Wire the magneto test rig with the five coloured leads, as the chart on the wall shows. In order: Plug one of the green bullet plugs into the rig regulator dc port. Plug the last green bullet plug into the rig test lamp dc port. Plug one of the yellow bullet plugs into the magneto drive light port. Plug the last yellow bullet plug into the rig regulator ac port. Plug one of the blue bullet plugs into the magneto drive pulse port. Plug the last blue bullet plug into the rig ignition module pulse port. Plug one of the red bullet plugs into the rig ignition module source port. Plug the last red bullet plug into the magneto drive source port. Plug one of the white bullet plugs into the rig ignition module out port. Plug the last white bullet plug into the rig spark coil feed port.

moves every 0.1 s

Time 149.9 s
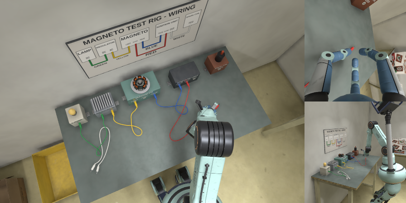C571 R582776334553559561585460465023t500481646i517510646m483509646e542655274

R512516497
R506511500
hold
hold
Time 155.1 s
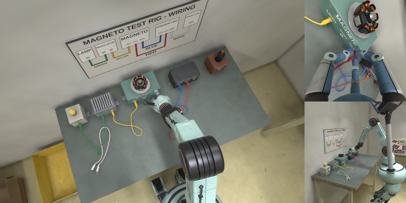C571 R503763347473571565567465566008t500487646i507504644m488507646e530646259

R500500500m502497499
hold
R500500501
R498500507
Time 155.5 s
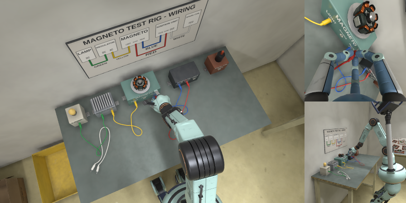C571 R503763347473571565567465566009t500487646i508505644m488507646e530646259

R495500513
R494502516
R494504517
R495505514
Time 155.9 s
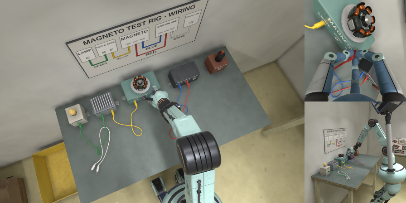C571 R501764353473571565567465566009t500487646i508505644m488507646e528648263

R496507510
R498507505
R499506502t500502500m502498499
R500505500t500501500m501499500
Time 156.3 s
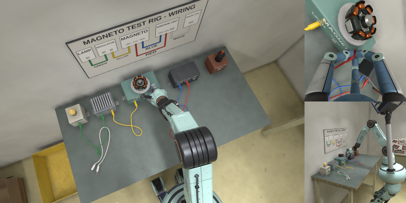C571 R500767356473571565567465566009t500487646i508505644m488507646e527651267

R500505499t500499500i501501500m499500500
R501504499t500497500i502501500m498501500
R501505498m497500500
R501504498
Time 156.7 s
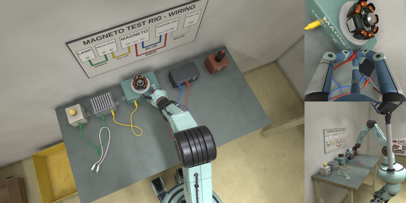C571 R500768356473570566567465565013t500485646i511506645m488509646e527651267

R501503498
R500503499
Rt500501500
R500502500i496498498
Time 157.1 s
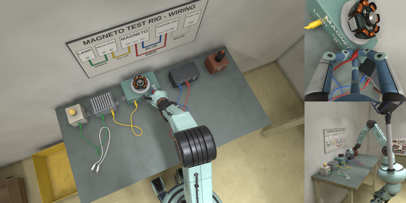C571 R500769355473570566567465565016t500484646i513508645m486508647e527651268

Ri495497498
R500502500501500500500i500500501m501500499
R500504500506500503500t500499500m501500500
R500505500512500505500
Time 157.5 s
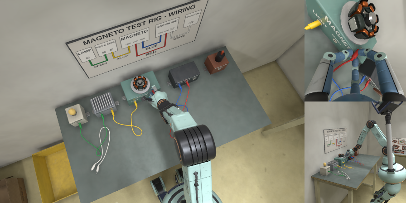C571 R500769355471565570568462563016t500485646i514509646m486508646e527652268

R500504500509500503500t500499501i500499501
hold
R500501501
R500501501500500500500t500505500i499499500m504498500
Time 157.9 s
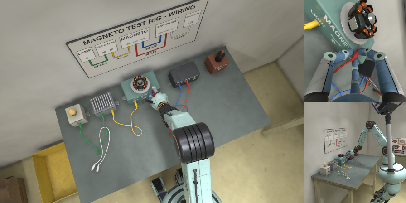C571 R500769355470560574569460561017t500484647i515508647m486508647e527654270

Rt500506500
Rm505498500
Rt500504498i493496497m505498497
Rt500505497i491495496m506496496
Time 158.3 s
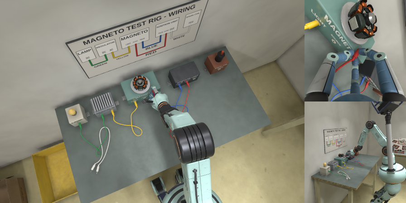C571 R500769355470560574569460561012t500488647i515509647m489506647e527654270

Ri490495495m507496495
Rt500505497i490494495
R500500502i488493494m507497496
Rt500507496m508496496
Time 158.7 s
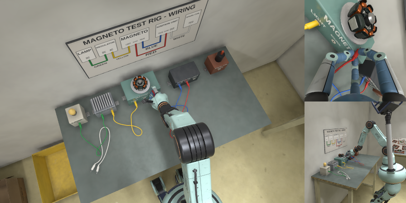C571 R500769355470560574569460561011t500488646i515508647m490505645e527654270

R500498501i487492493
R500497499t500508496i486492493m510496495
R502497491t500508495i486492492m511495494
R504499480501500501500t500509495m511494493
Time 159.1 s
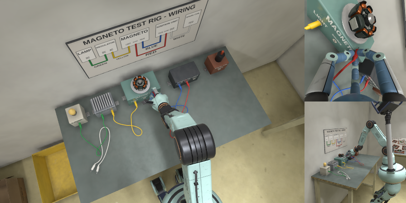C571 R500768354470560574569460561008t500489645i512507646m490506645e527652269

R500504471506500502500t500510495i486492492m512493492
R494512468511500504500i485492491m513492492
R489520474513500505500t500511494i484491490
R486526482514500506500t500512494i483490490m514491491
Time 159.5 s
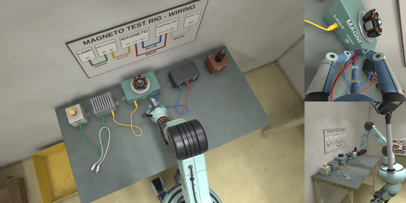C571 R497774341466546582571456554007t500490645i512506646m490505645e523657273

R485529491514500506500t500512493i483490489m515491490
R487529498513500505500t500513493i482489488m516490489
R491524503508500503500
R494518505
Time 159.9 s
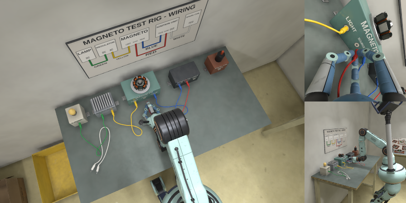C571 R492785340464532588574453547007t500490645i512506646m490505645e514677287

R497509503
hold
hold
R498501505502500501500
